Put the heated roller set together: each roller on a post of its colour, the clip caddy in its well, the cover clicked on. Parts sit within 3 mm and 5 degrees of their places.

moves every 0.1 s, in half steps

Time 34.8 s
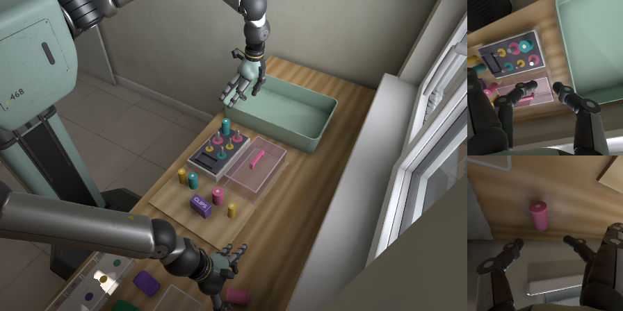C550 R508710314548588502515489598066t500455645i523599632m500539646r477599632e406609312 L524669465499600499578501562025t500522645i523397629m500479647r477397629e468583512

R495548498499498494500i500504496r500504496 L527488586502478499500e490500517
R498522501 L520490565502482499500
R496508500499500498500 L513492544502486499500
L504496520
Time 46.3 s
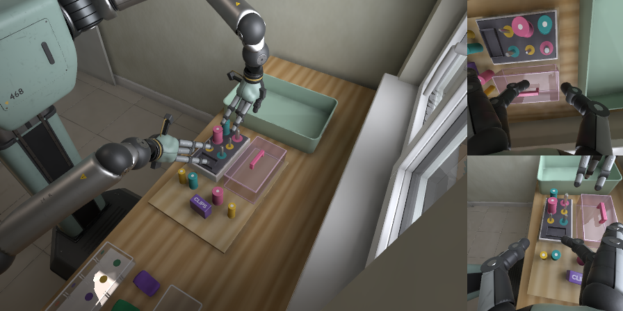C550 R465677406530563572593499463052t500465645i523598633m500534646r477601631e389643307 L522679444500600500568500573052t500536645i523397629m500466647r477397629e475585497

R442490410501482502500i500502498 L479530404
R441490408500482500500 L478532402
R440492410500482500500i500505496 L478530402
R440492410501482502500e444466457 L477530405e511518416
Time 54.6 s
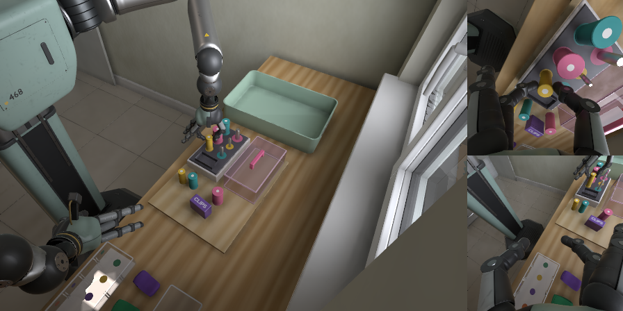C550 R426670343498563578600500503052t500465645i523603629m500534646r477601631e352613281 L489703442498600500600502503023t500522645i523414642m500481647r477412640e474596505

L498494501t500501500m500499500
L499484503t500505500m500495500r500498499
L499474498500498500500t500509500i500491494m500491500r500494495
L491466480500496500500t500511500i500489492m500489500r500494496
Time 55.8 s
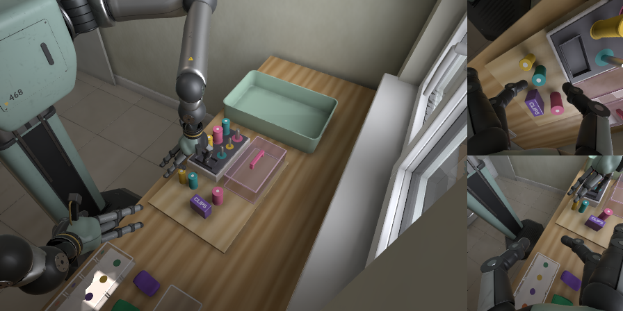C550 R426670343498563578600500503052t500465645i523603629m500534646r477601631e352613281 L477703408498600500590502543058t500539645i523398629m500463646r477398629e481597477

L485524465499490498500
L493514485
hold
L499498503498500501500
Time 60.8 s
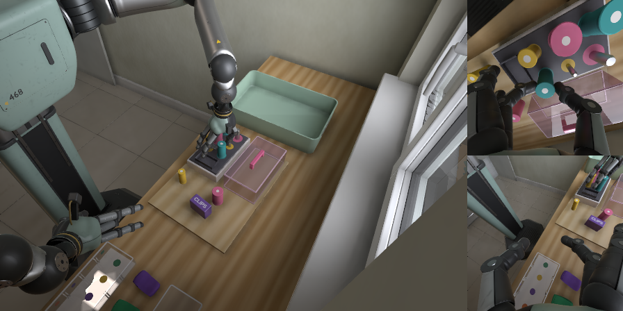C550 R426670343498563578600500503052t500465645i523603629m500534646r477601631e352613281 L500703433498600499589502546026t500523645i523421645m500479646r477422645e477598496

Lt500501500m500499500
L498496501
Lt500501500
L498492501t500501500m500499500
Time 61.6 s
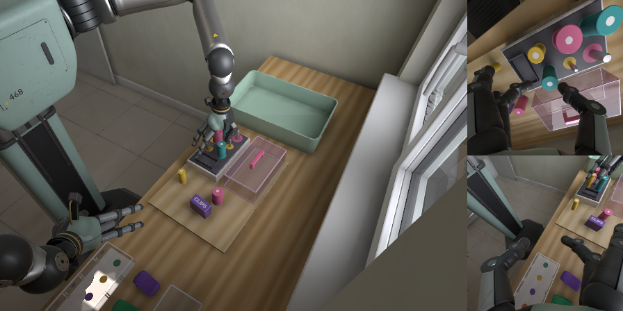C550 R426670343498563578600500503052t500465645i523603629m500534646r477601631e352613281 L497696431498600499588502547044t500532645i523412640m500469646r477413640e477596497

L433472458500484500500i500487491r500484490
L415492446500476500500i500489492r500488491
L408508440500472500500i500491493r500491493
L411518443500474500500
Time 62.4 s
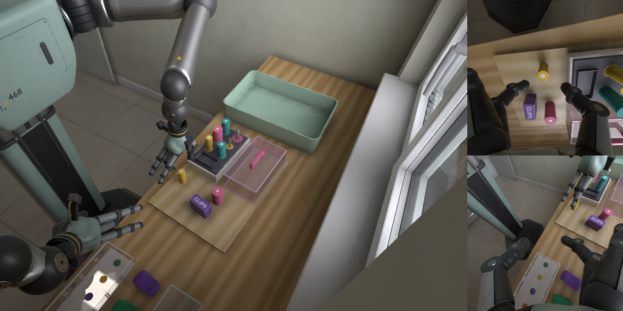C550 R426671343498563578600500503052t500465645i523603629m500534646r477601631e352613281 L467704411498600499569502572052t500536645i523398629m500466646r477398630e481600478

L489522496498498501500
Li500499499
Li500498498
hold
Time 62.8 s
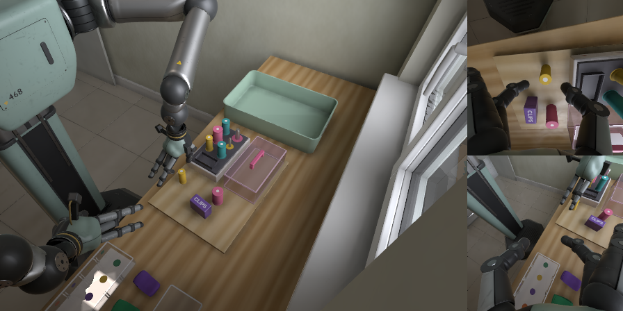C550 R426670343498563578600500503052t500465645i523603629m500534646r477601631e352613281 L466706411498600498569503573052t500536645i523399631m500466646r477398629e481602477

L501500502t500499500m500501500
L501512502502500499500t500495500i500498498m500505500
L501522502t500492500m500508500
L501528502t500489500m500511500
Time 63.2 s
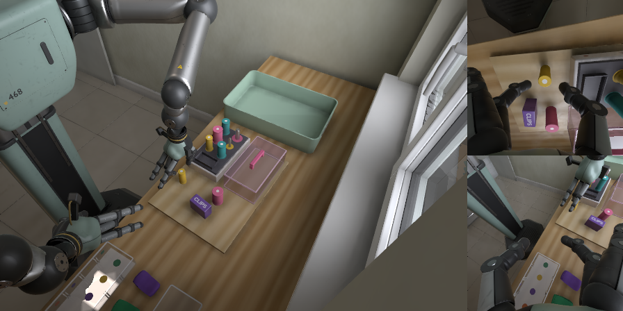C550 R426670343498563578600500503052t500465645i523603629m500534646r477601631e352613282 L466708411499600499569502573045t500533645i523399631m500469646r477398629e481603476

L499530503500498500500t500488500i500498498m500511500
L499528503t500488500m500511500
L499524503t500499500i500498498m500502500
L499512503t500495499i500499499m500507498r500502502
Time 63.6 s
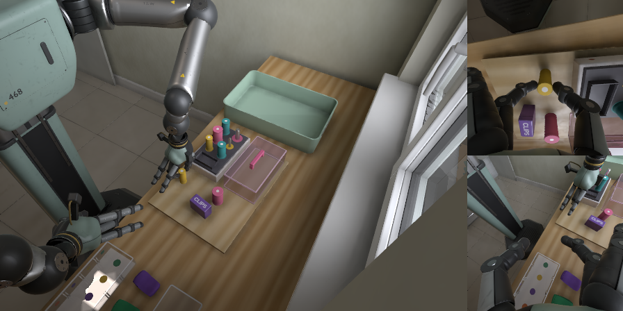C550 R426670343498563578600500503052t500465645i523603629m500534646r477601631e352613281 L466715411498600499568502573024t500522645i523400631m500480646r477398629e481607475

L498502501t500492497i500502502m500513495r500506505
Lt500489496i500505504m500516494
Li500507505m500514495r500506505
Li500507505r500506505
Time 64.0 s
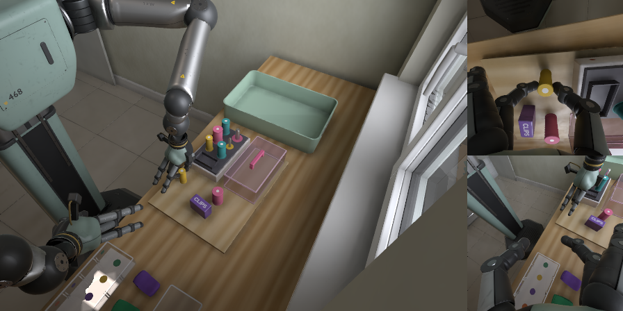C550 R426670343498563578600500503052t500465645i523603629m500534646r477601631e352613282 L466715411499600499568502573020t500520644i523406636m500482645r477404634e481608475

L501494502t500491497i500507505r500507505
L504472505500498500500i500507504r500507505
L509448511500492500500i500507504r500506504
L522430521500480500500r500506504e497456532
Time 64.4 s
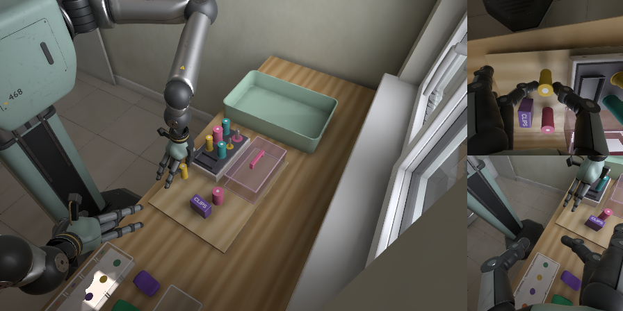C550 R426671343498563578600500503052t500465645i523603629m500534646r477601631e352613281 L468709412499600499566502575020t500520644i523414641m500482645r477411640e481605477

L535424530500470500500i500505503
L547428541500464500500i500505503
L553436546502464499500
L560442550502464499500e484452549
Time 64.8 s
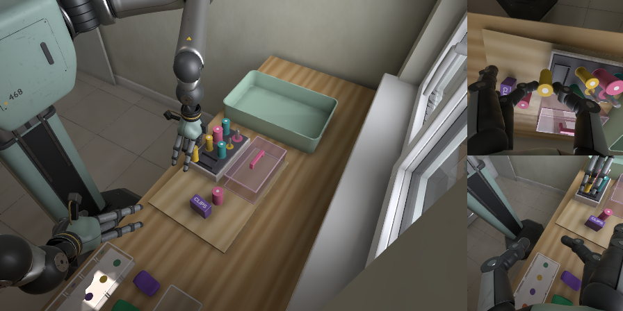C550 R426670343498563578600500503052t500465645i523603629m500534646r477601631e352613281 L479692421499600498543502590020t500520644i523419644m500482645r477415642e479596489

L562448551500464500500e482454543
L565452552500464500500
L566456554500464500500e483476540
L566464556500464500500e482472534
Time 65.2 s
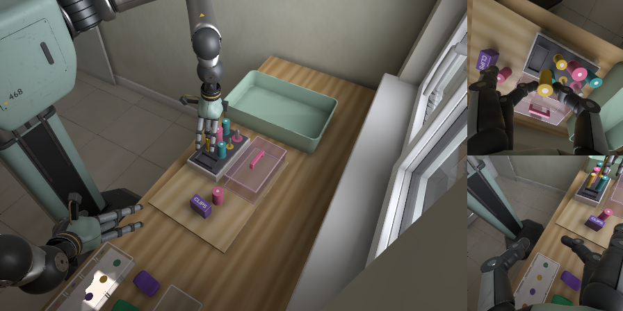C550 R426670343498563578600500503052t500465645i523603629m500534646r477601631e352613281 L493683432500600498516502599020t500520644i523420645m500482645r477415642e475588500

L567472558502464499500e486486528
L564494555502464499500e493502518
L561514549502466499500
L538530531500478500500
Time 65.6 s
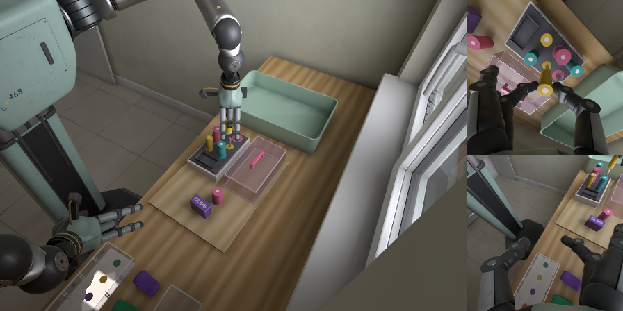C550 R426670343498563578600500503052t500465645i523603629m500534646r477601631e352613281 L506682443500600498493502600020t500520644i523420645m500482645r477415642e472587506

L515536513500490500500
L502524505
L498506501
hold
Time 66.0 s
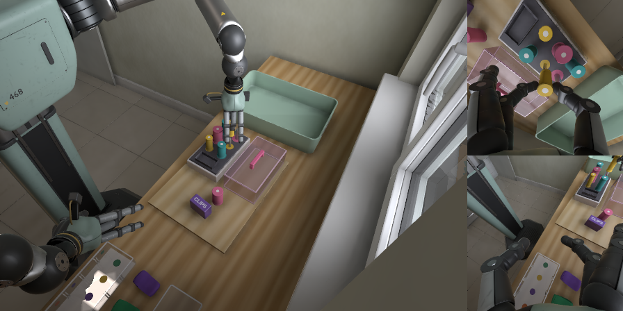C550 R426670343498563578600500503052t500465645i523603629m500534646r477601631e352613281 L508687444500600498488502599020t500520644i523420645m500482645r477415642e473590506

hold
L495510498
L493520494
L494526496
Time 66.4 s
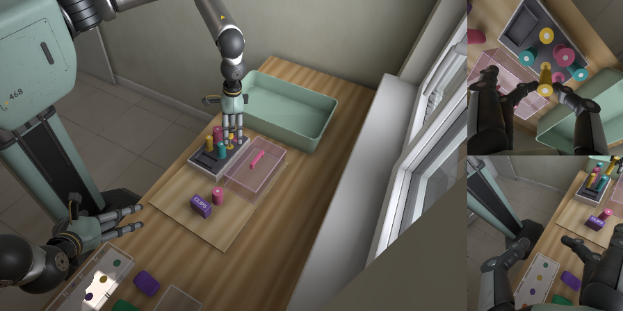C550 R426670343498563578600500503052t500465645i523603629m500534646r477601631e352613281 L507690444500600498488502599020t500520644i523420645m500482645r477415642e473591505

L497528499
L496530502
L496528502499498498500
L496528502
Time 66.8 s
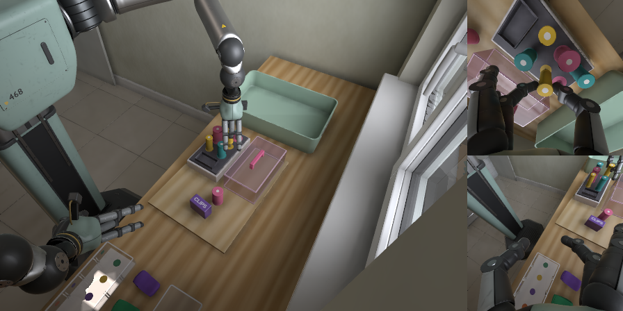C550 R426670343498563578600500503052t500465645i523603629m500534646r477601631e352613281 L507696444500600498488502599020t500520644i523420645m500482645r477415642e474594504

L496528500
L496526502
L498524501
L496514502
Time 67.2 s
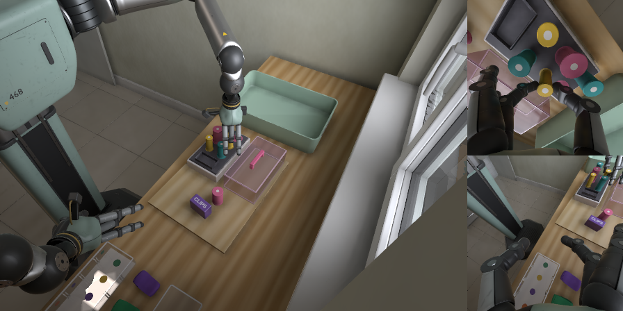C550 R426670343498563578600500503052t500465645i523603629m500534646r477601631e352613281 L507703444500600498488502599020t500520644i523420645m500482645r477415642e475597503

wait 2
Lt500493498m500511497
L496496500t500498499m500504499
Lt500501500m500499500
hold
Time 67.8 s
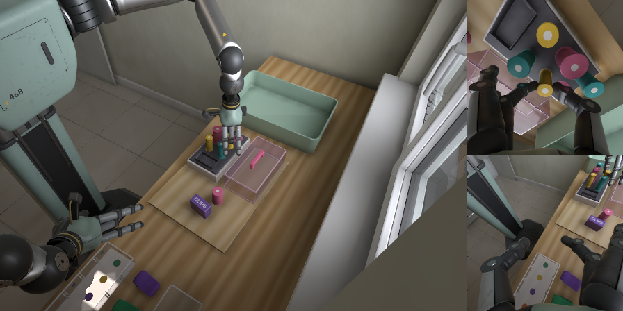C550 R426670343498563578600500503052t500465645i523603629m500534646r477601631e352613281 L507703444501600498488502599022t500521644i523420645m500482646r477415642e475597503

L496494502t500501500e502492490
L498492501t500501500m500499500
L499484498t500503500m500497500
L497474497t500508500i500493496m500492500r500494496
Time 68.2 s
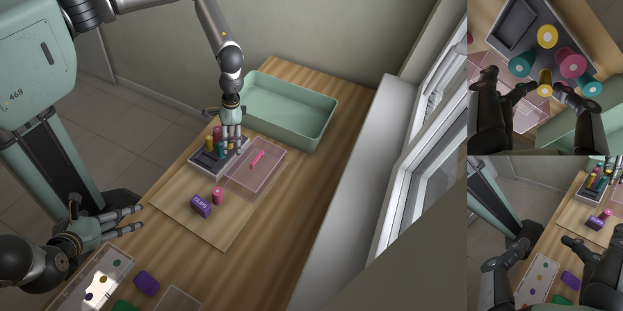C550 R426670343498563578600500503052t500465645i523603629m500534646r477601631e352613281 L507701443500600498488502599025t500523644i523420645m500480646r477415642e475596503

L494464476t500511500i500487492m500489500r500491494
L489460450t500513501i500484489m500487501r500487491
L487470421500498500500t500513501i500485489m500487501r500488491
L482486401501496502500t500511500i500489492m500489500
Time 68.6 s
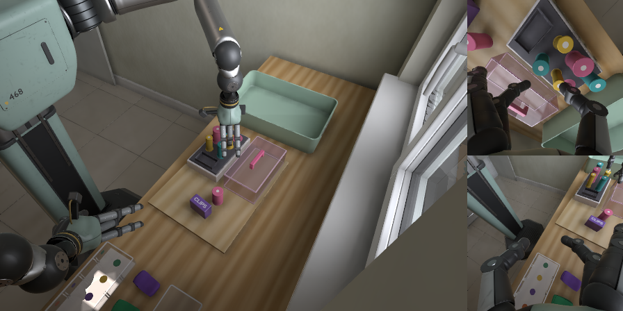C550 R426670343498563578600500503052t500465645i523603629m500534646r477601631e352613281 L505694433501600498487502599051t500535645i523405635m500466647r477403634e477593497

L479502393501494502500t500507500r500495495e522500403
L479508393500494500500i500497497r500497497e517504400
L480512395499494498500i500499499m500499500e512512403
L480518402r500496496e505520399
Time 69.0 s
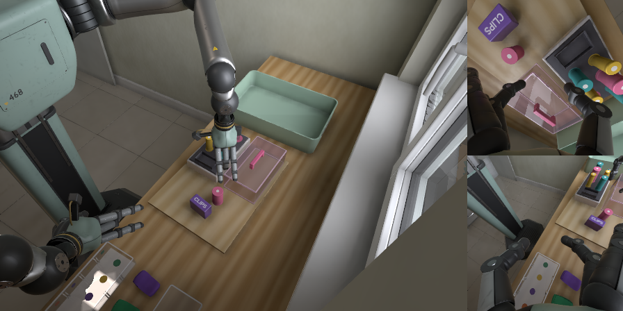C550 R426671343498563578600500503052t500465645i523603629m500534646r477601631e352613281 L502695413500600499483501599064t500541645i523399630m500460646r477401632e481594476

L482526405500496500500r500496496e501522403
L482536416500496500500e497526414
L489538446497496499500
L494534472
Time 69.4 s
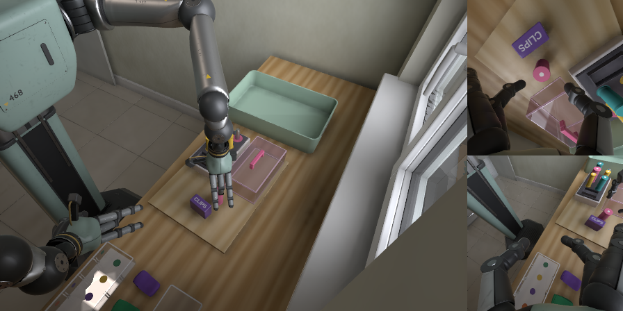C550 R426671343498563578600500503052t500465645i523603629m500534646r477601631e352613281 L498703392500600498480501598064t500542645i523398629m500460646r477401632e480599458

L497520493
hold
hold
hold
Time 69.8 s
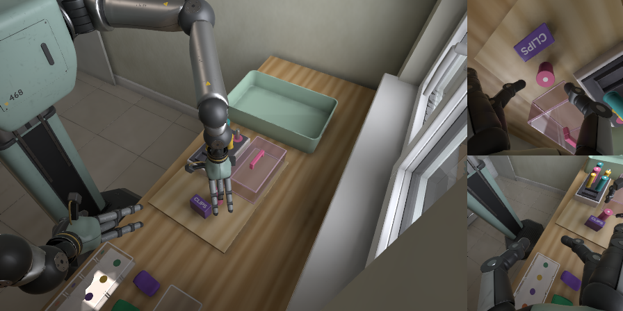C550 R426670343498563578600500503052t500465645i523603629m500534646r477601631e352613281 L498706391500600498479502598064t500542645i523398629m500460646r477401632e480601457

L499510503t500498500m500502500r500497497
L500522504t500495500m500505500
L498528505t500491500m500509500
L499526503t500489500m500511500
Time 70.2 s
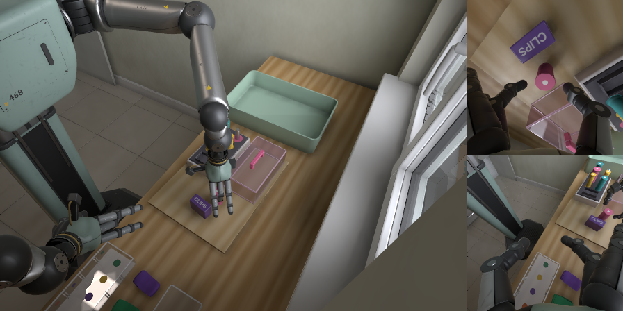C550 R426671343498563578600500503052t500465645i523603629m500534646r477601631e352613281 L498710391500600498479502598056t500538645i523398629m500464646r477402633e480604456

L497526503t500488500m500512500r500496496
L499524503t500488500m500512500
L499514503t500497499m500505499
Lt500499500m500501500
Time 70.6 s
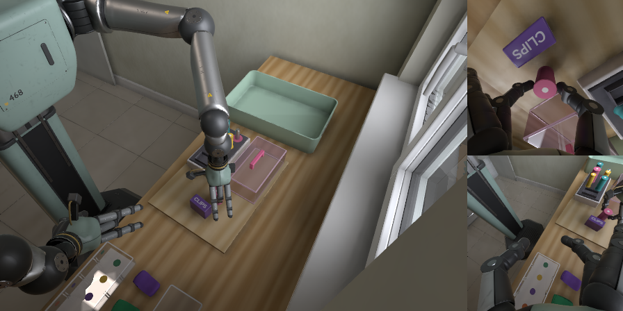C550 R426670343498563578600500503052t500465645i523603629m500534646r477601631e352613281 L498715391500600498479502598035t500527645i523398629m500475647r477402633e480607455

Lt500496499i500501501m500506499
Lt500491498i500505504m500512497r500499499
Lt500488497i500506505m500517495r500502502
L499494503i500506505r500505504
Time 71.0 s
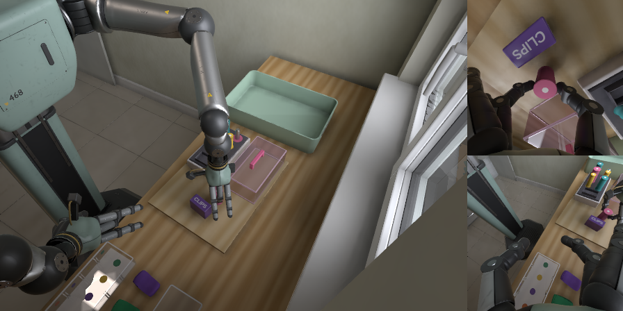C550 R426671343498563578600500503052t500465645i523603629m500534646r477601631e352613281 L498715391500600498479502598033t500527645i523400631m500476646r477403634e480607456

L499474503t500489497i500506505m500517495r500505504
L501448506t500489497i500506505r500505504
L504424518i500507505r500504503e502450519
Re505500502 L505410531i500507504r500503502e501442532
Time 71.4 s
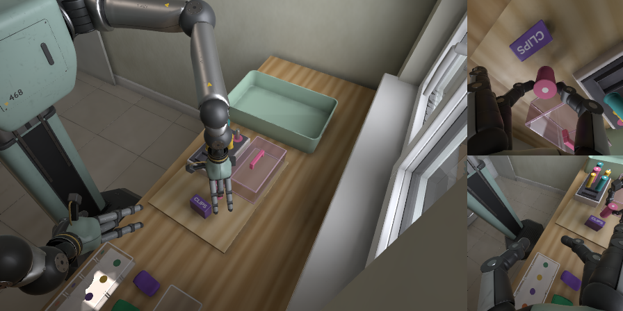C550 R426670343498563578600500503052t500465645i523603629m500534646r477601631e352612281 L498705392500600498479502598032t500526645i523408638m500476646r477409639e480601459

L510412546i500504502
L514424566i500505503
L521432576i500507504r500501501
L522452589
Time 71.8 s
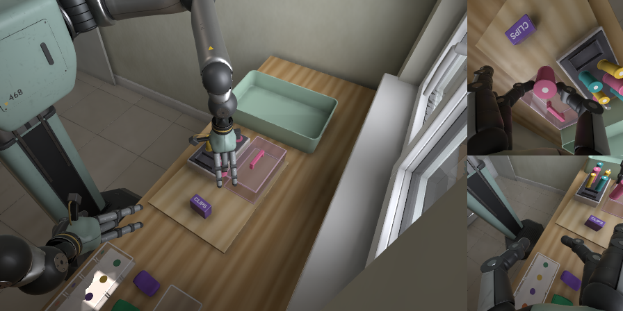C550 R426670343498563578600500503052t500465645i523603629m500534646r477601631e352613281 L501688405501600497479503598032t500526645i523415642m500476646r477411640e480591473

L524466592
L524476599e488484571
L524484599
L523488597
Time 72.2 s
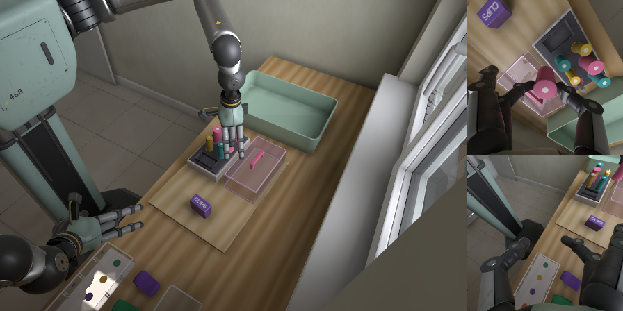C550 R426670343498563578600500503052t500465645i523603629m500534646r477601631e352613281 L507683426500600497479503598032t500526645i523419644m500476646r477413641e477587491

L524494599
L525498601
L524506592
L521512582e482506543
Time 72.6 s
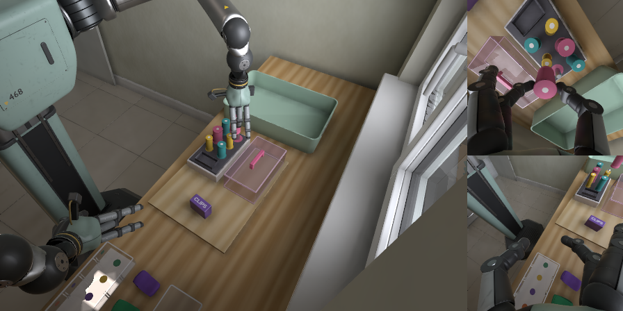C550 R426670343498563578600500503052t500465645i523603629m500534646r477601631e352613281 L513683447500600497479503598032t500526645i523419644m500476646r477413641e472590507

L514520555
L507522530
L499516513502500499500
hold
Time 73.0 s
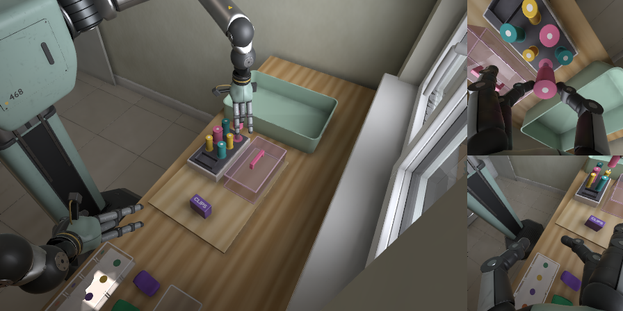C550 R426670343498563578600500503052t500465645i523603629m500534646r477601631e352613281 L515687455500600498479502598032t500526645i523419644m500476646r477413641e470591511

L498498501
hold
L498500501
L499510498
L501520497
